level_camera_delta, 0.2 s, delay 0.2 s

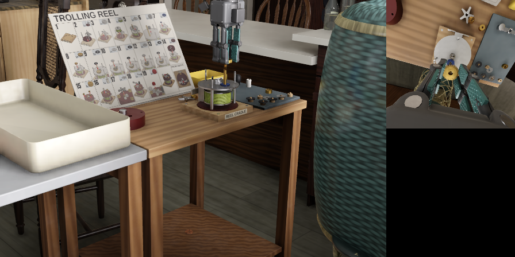R 92 308 1510, -1 100 1, 72 0 69, 29. Camera 473, 0 33 95, 100 -1 0

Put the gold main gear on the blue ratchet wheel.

R500503499500500500492
